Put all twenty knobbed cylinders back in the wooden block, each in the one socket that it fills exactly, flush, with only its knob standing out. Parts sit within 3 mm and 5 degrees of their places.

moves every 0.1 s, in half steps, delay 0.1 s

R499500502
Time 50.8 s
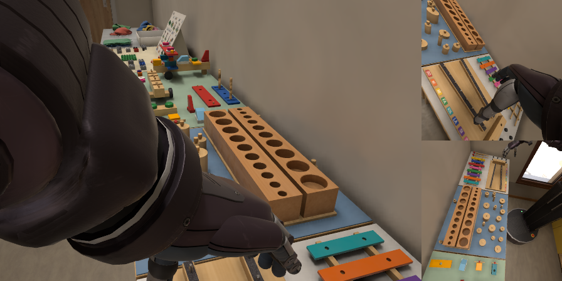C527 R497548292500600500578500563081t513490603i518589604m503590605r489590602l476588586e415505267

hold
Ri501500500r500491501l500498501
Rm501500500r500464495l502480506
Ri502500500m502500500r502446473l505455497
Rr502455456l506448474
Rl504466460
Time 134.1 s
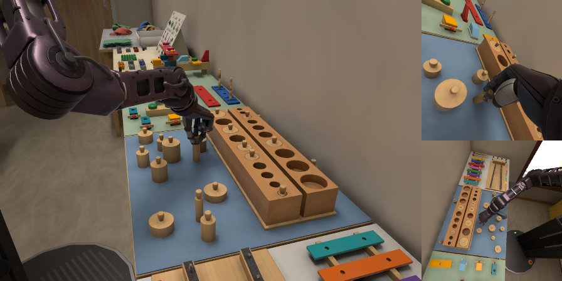C527 R486588432500600500559500581004t513529604i521544606m505547605r492533552l482533547e442527357

R513428518498502499500
R527412536
R544418558500504500500
R558438576r500501499l500501499
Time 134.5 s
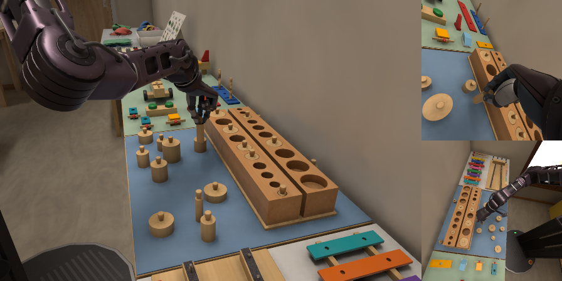C527 R490573437501600500560500580004t513529604i520544606m505547605r492533550l482533545e446524357

R567460588499504502500
R571476594500506500500
R573488595500506500500
R573494595501506498500r499501499
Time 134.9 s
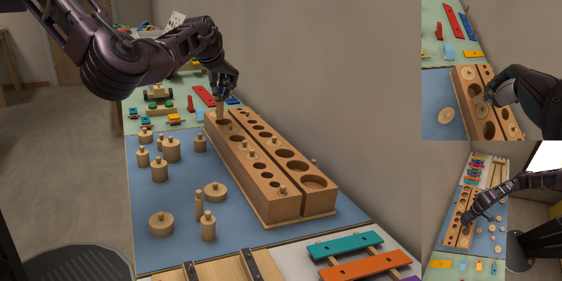C527 R504566455500600500563501578004t513529604i520544606m505547605r492534549l482534544e458527374

R569500593
R565508589501504498500
R550516566501504498500
R529520540
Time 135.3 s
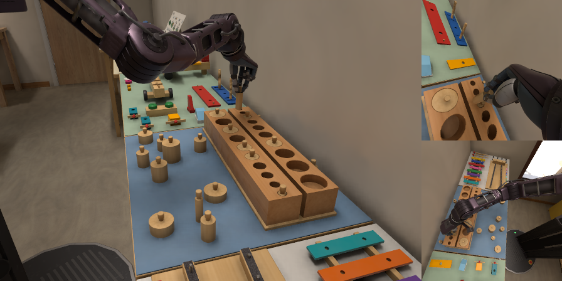C527 R518566473499600500565501576004t513529604i520544606m505547605r491535548l482534544e465527398

R512514517501502498500
hold
hold
R496500498
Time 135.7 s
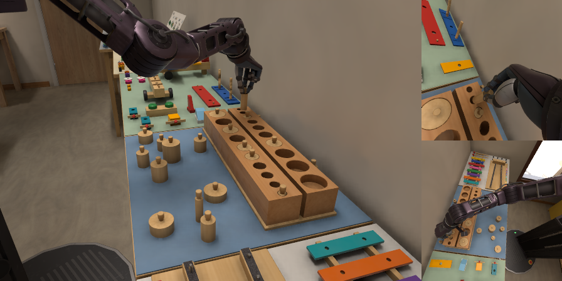C527 R521569477500600500566500575004t513529604i520544606m505547605r491535548l482534544e466526406

hold
R498500499
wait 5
R496498498
hold
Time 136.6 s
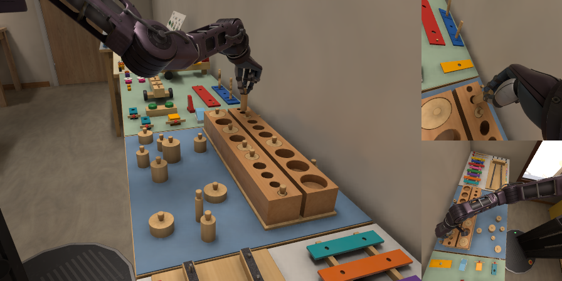C527 R521569477500600500566500575004t513529604i520544606m505547605r491535548l482534544e466526405

Rt500508498r500501500
hold
hold
R497500501501500498500
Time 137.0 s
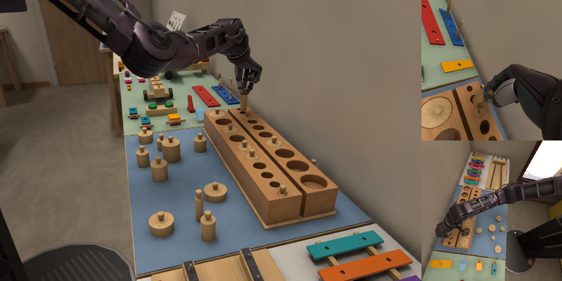C527 R521569476500600500566500575004t512529604i520544606m505547605r491536548l482534544e466526405

R496504503504500497500
R495508504504500497500
R496510503
R496510503501500498500
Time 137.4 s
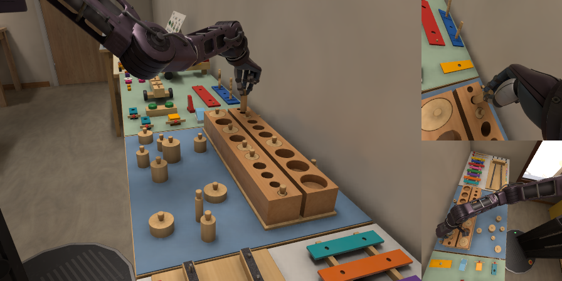C527 R521570477501600502566498575004t512529605i520544606m505547605r491536548l482534544e465527405

R497512501
R497512501
R497510501
R497510501
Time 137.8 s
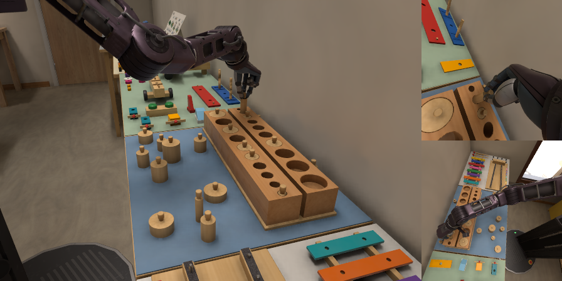C527 R521573477502600502566497575004t512529605i520544606m505547605r491536548l482534544e464527405

R498510499
R498510499
R497510501
R497510501
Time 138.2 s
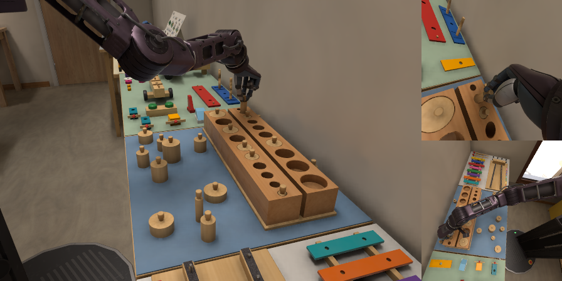C527 R521575477502600502566497575004t512529605i520544606m505547605r491536548l482534544e464528406

R497510501
R498510499
R498510499
R497510501
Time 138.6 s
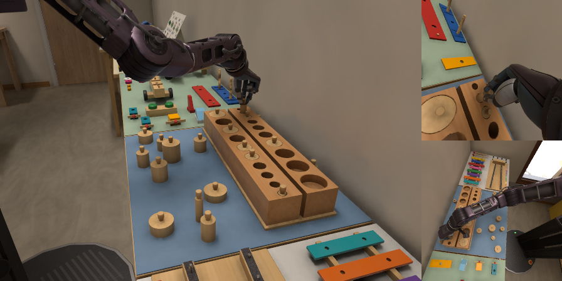C527 R521577477502600502566497575004t512529605i520544606m505547605r491536548l482534544e464528406

R497510501
R497510501
R497510501
R497510501
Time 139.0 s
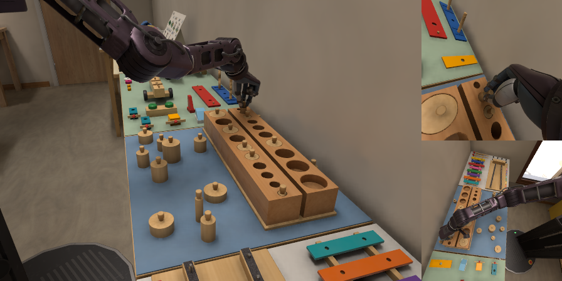C527 R521580477502600502566497575004t512529605i520544606m505547605r491536548l482534544e463529407

R498510499
R498508499
R497510501
R497510501
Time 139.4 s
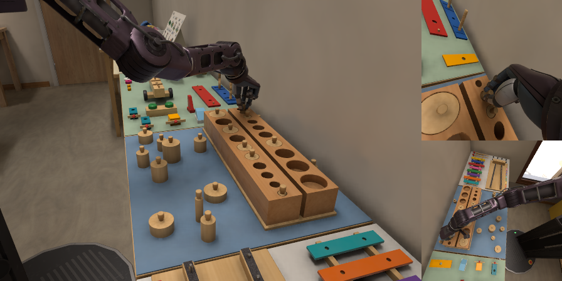C527 R521582477502600502566497575004t512529605i520544606m505547605r491536548l482534544e463529407

R497510501
R498508499
R498506499
hold
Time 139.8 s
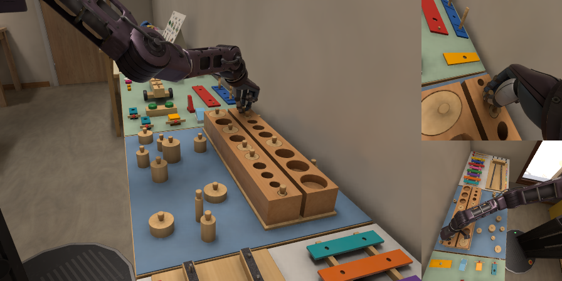C527 R521584477502600502566497575004t512529605i520544606m505547605r491536548l482534544e462529408

hold
hold
R497502501500498500500t500504499i499498499m500497499
R497500501t501500500i500501500m500499500
R498498499500498500500t500498500i500502500m500502500
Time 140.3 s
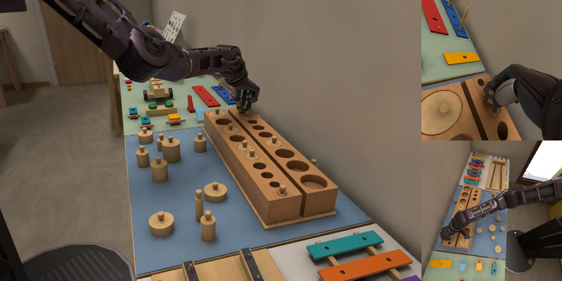C527 R521584477502600502565497576004t512529605i520544606m505547605r491536548l482534544e462529408

R498494499t500496500i500504500m500504500
R497478501t500490499i500515500m500511499r500500501l500500501
R494462499t500490500i500516500m500512500l500499503
R471460485500498500500t500495500i500510499m500508500r500497503
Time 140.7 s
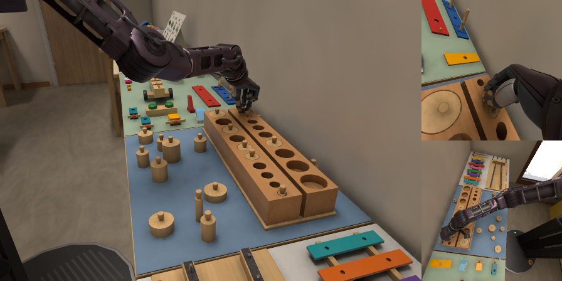C527 R521583477502600502565497576014t512524605i520549606m505551605r491536549l482534544e463529408

R444468474500494500500r500498504l500500503
R419482461500492500500r500500502
R405496454497490501500t500501500r500500502l501500501
R397506450497490501500r500500502l501500501
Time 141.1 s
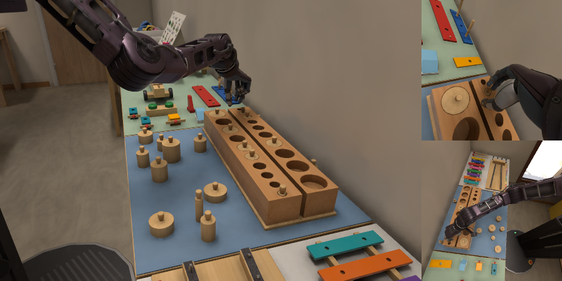C527 R511576472502600502562497578028t512519605i520559605m505559605r491534552l481534548e460531396

R397512452499490502500r500499503
R397514452499490502500r500500502l500500501
R397516450499490502500
R397518450499490502500
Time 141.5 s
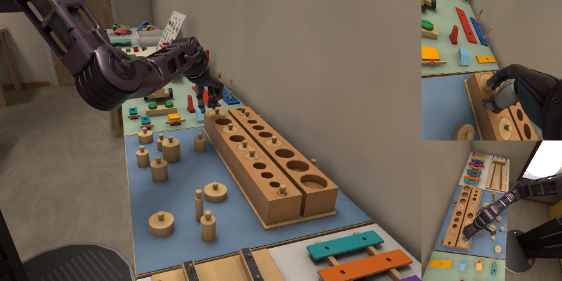C527 R491578462502600501557498582027t512519605i520559605m505559605r491533555l482534549e451535380

R398522453498490504500
R404524456496490503500
R414526458497490501500
R435528469
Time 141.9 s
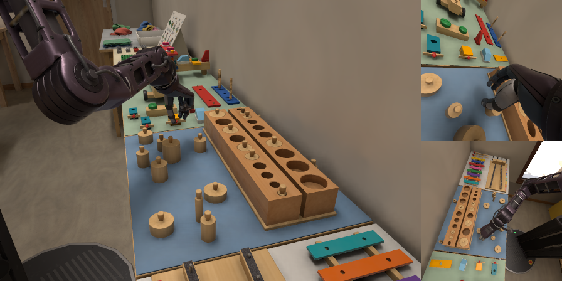C527 R470582452500600500551499586027t512519605i520559605m505559605r491534555l482533549e441535367

R458526481499496502500
R481516493
R494506499
hold
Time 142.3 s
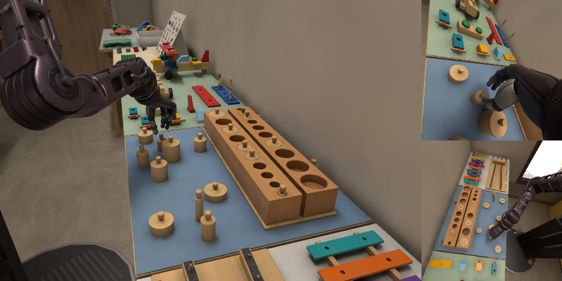C527 R461587447500600500548500588027t512519605i520559605m505559605r491534555l482533549e435534362

hold
hold
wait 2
R503502504
hold
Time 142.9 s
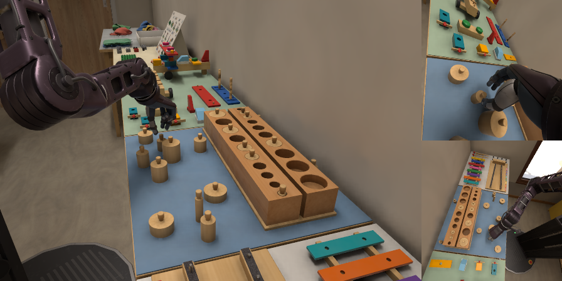C527 R461587447500600500548500588027t512519605i520559605m505559605r491534555l482533549e435534362

hold
hold
R499516502t500505500i500496501m500495500l501499501
R499530502
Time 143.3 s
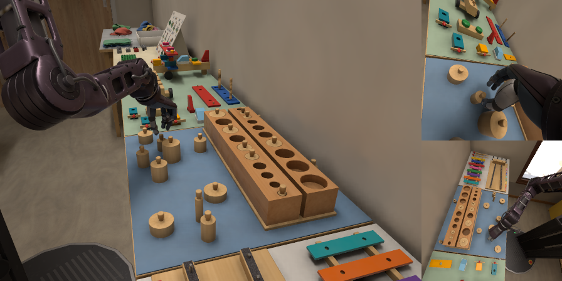C527 R461587447500600500548500588027t512520605i520559605m505559605r491534555l482533549e435534362

R499530502t500505500i500496500m500495500
R499520502t500504500i500493500m500495500
R499510502t500504500i500493500m500495500
Rt500504500i500494500m500495500
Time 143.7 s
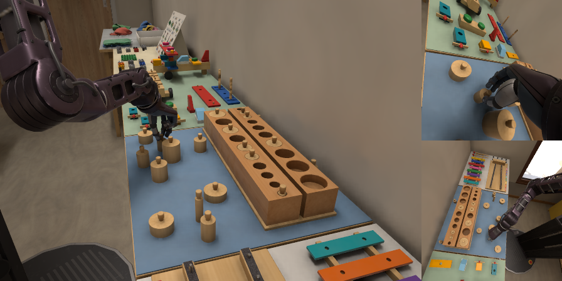C527 R461593447500600500548500588015t512525605i520553606m505553606r492534555l482533550e434536363

Rt500505500i500493500m500495500
R499500502t500505500i500493500m500495500
Rt500500499i500497500m500495500
Rt500502499i499496498m500499499
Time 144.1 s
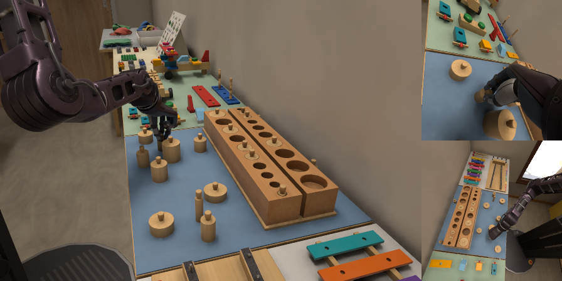C527 R461593447500600500548500588006t512528605i521547607m505547606r492534555l482533550e434536364

Rt501508498i498494498m500498498l500500499
Rt502512497i499496498m500498498r500500497l500500498
Rt502511497i500498499
Rt502508498i500499499l501500498
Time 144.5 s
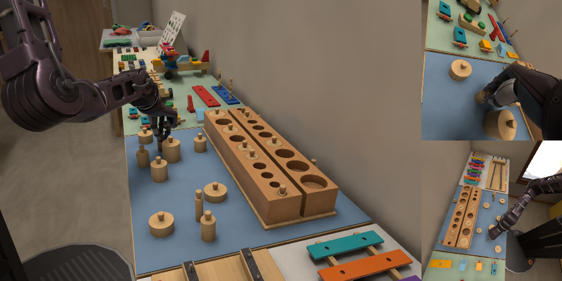C527 R461593447500600500548500588005t511528605i520543606m505546605r492534554l482533549e434536364

R499496502r500500498l500500498
R500480500t503508498
R503460499r500501498
R512434490
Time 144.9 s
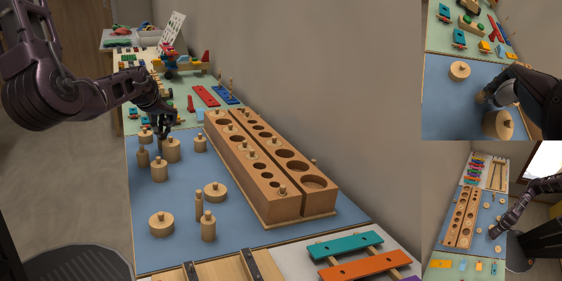C527 R461590447500600500548500588005t511528605i520543606m505546605r492534551l482533547e434535363

R522416482m500498499l500501499
R540412469500502500500
R557420455t503509497r500501499
R569438443500504500500t503510497i499498499m500497499l500501499
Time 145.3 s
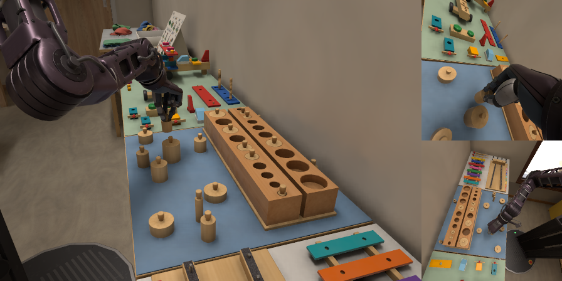C527 R468574442500600500549500587005t512528605i520544606m505547605r492535550l482534546e441528358

R576454438r500501498l500501498
R582466436498504499500t503508498i499499499m500498499r500500499e535414457
R585476433498504499500l501500500e531416466
R586484432500504500500t503509498e527420473
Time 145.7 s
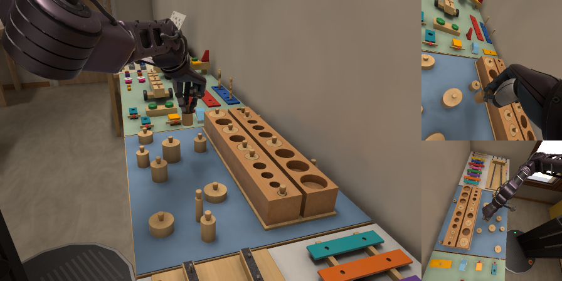C527 R483565429500600500551500586005t512528605i520544606m505547605r492535549l481535544e450511348

R589488431500504500500t503510498i500498499m500497499
R586494432t503511497l500500499
R586498432498504499500
R586504432i499498499r500501499
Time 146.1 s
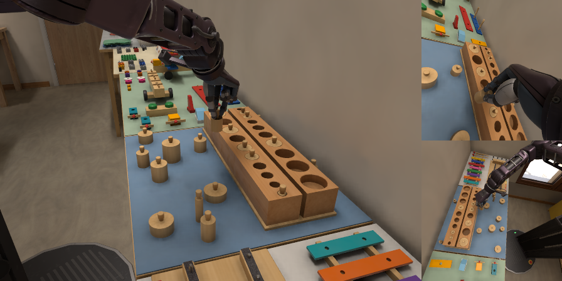C527 R502563415500600500552500585004t512528605i521544606m505547605r492535549l482534544e456495343

R586512432500504500500i499498499
R580528435500504500500e513516518
R568540445499504497500e503548520
R541546467
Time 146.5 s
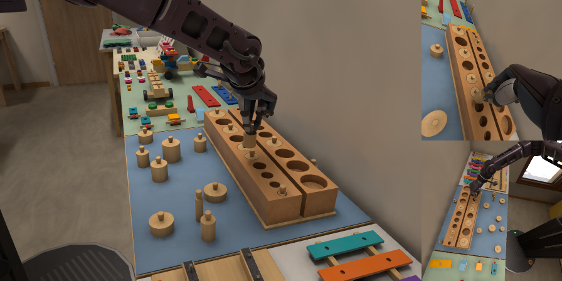C527 R519567401499600500555500583004t512529605i520544606m505547605r492536548l482534544e460491346

R518542487
R504524497
Rt503508498i499499499m500497499
Rr500499501l500500501
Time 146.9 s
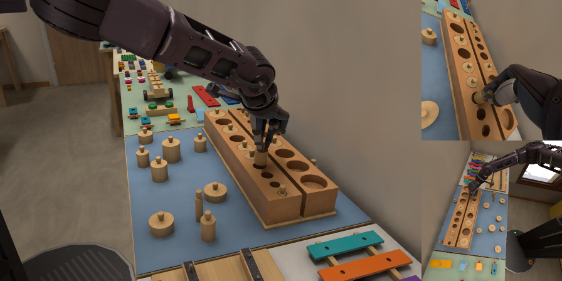C527 R523574397500600500555500583004t512529605i520544606m505547605r492536548l482534544e460500349

hold
Ri500499499
hold
hold
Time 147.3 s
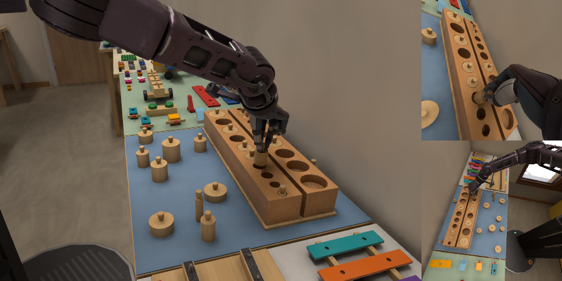C527 R523574397500600500555500583005t512528605i520544606m505547606r492535549l482534545e460500349

hold
hold
R496498503
hold
hold
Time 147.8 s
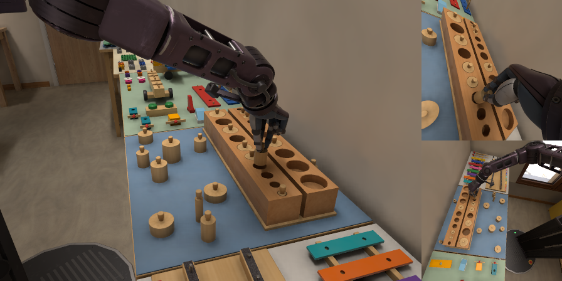C527 R523574398500600500555500583005t512528605i520544606m505547606r492535549l482534545e460500349

hold
R496500503
R497502505
R497506505
R498508504
R497510501
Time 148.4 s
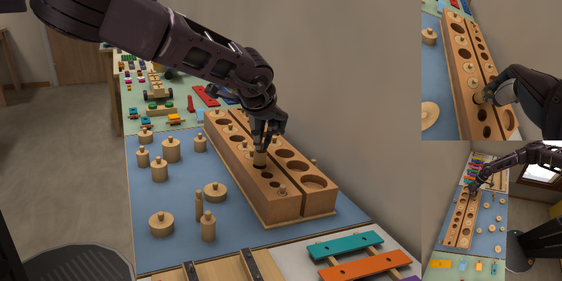C527 R523575398500600500555500583005t512528605i520544606m505547606r492535549l482534545e460500349

R497510501
R499510502
R499510502
R497510501
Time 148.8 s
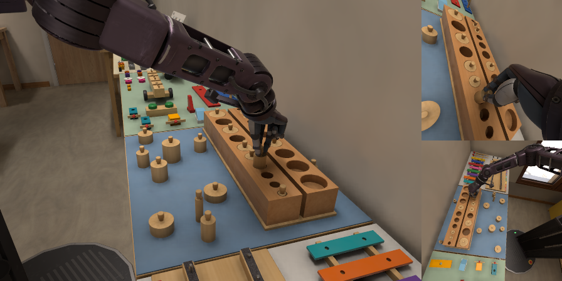C527 R523577398500600500555500583005t512528605i520544606m505547606r492535549l482534545e459503350

R497510501
R499510502
R498512504
R498512504
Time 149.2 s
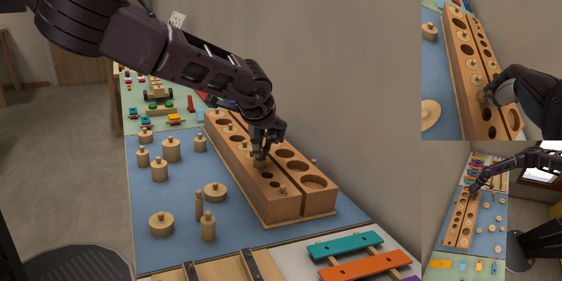C527 R523579398500600500555500583005t512528605i520544606m505547606r492535549l482534545e459505351

R499510502
R497510501
R497510501
R497510501
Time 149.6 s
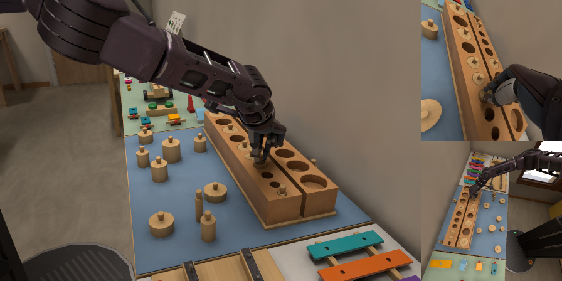C527 R523582398500600500555500583005t512528605i520544606m505547606r492535549l482534545e458507352

R499510502
R499508502
hold
hold
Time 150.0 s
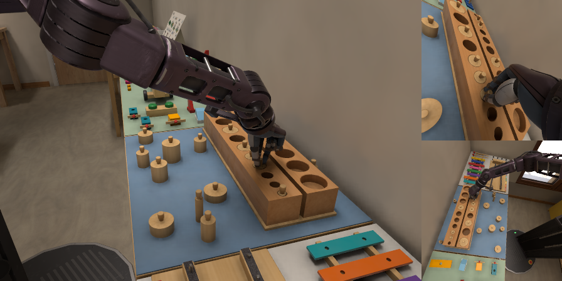C527 R523584398500600500555500583005t512528605i521544606m505547606r492535549l482534545e458509353

hold
Rt501504499i500499500m500499499
R497498501500498500500t500499500i500501500m500499500
R497496501t500498500i500502501m500502500
R499492502t500496500i500504500m500504500
R499478502t500491500i498514500m500511500r500500502l500500501
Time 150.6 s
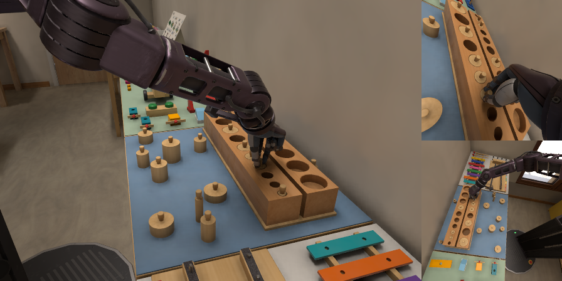C527 R523584398500600500555500584007t512526605i521545606m505547606r492535549l482534545e458509353

R494464499t500490500i500516499m500512500r500500503l501498502
R474462485500506500500t500495500i499511499m500508500l501499503
R450472470500512500500t500500499i500504499r500500503l500500501
R428484461499516502500l500500501e463446445
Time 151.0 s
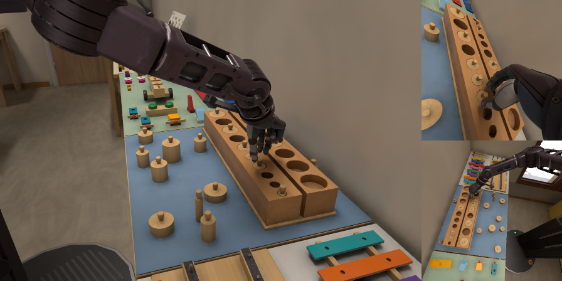C527 R521578397501600500556500583029t512518605i520559606m505559606r492535552l482533546e458503349

R417492456501520503500i500499500l500500501e432478443
R412496448500522500500r500500501e395518442
R408498442500524500500r500500501l500500501e364546449
R406502441500524500500l500500501e348562468
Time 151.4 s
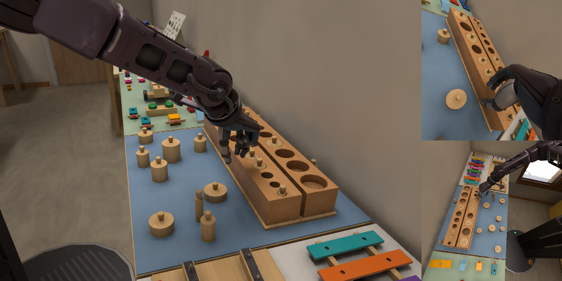C527 R506576388500600500566500575027t512520604i520559605m505559606r492535554l482533548e445497337

R406506443500524500500r500499501l500500501e346564489
R407514444497524501500l500500501e348562508
R411522446499522502500l500500501e356558528
R421538453499520502500e377558543
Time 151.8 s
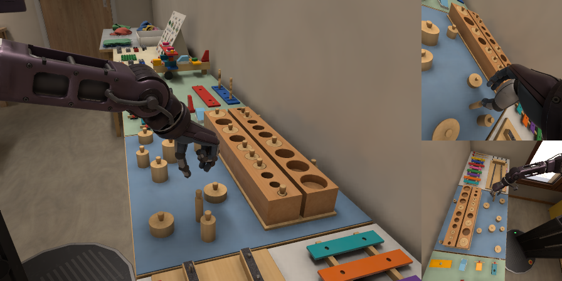C527 R487576375501600500578500562027t512520604i520559606m505559606r492534555l482533549e413510333

R431552463500516500500r500500501e408542543
R454554476500512500500e450526528
R479546489e483514516
R495528497
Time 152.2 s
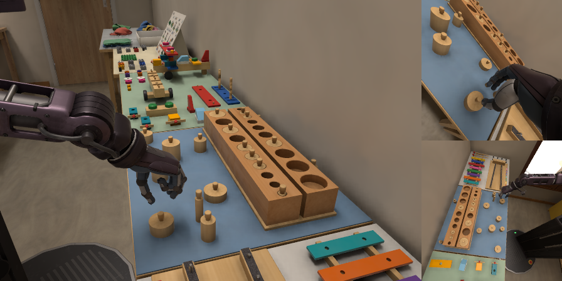C527 R473585367500600500585499553027t512520604i520559606m505559606r492534556l482533550e393518341

R499510502
hold
hold
hold
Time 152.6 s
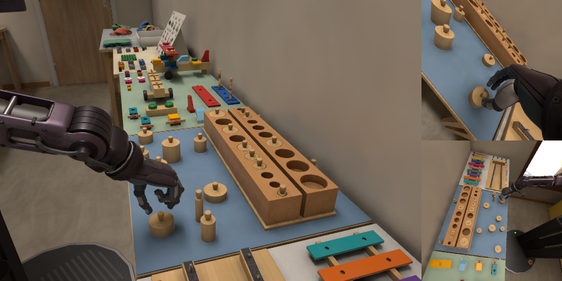C527 R472589366500600500585500552027t512520604i520559606m505559606r492534556l482533550e393519342

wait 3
R501500503
R503500504
hold
R501500503
hold
Rt500503500i500496500m500496500
R501512503t500504500i500494500m500494500
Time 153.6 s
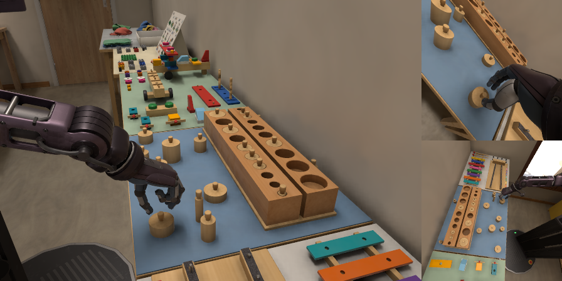C527 R472589366500600500585500552027t512520604i520559606m505559606r492534556l482533550e394520342

R501526503i500494500
R501528503t500504501i500494500m500494500
R501522503t500503501i500494500m500494500
R499512502t500504500i500494500m500494500
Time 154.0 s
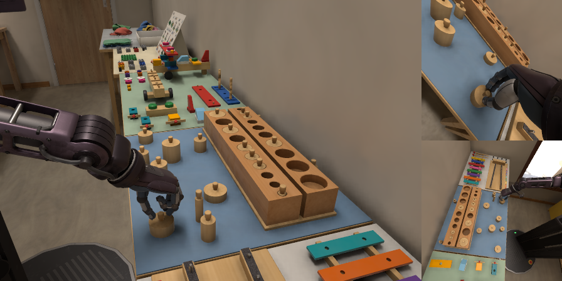C527 R473593366500600500585500552016t512524604i520552606m505553606r492534556l482533550e395521343

Rt500506500i500494500m500494500
Rt500507500i500494500m500494500
Rt500502499m500498499
Rt501506498i499496498m500497498r500500499
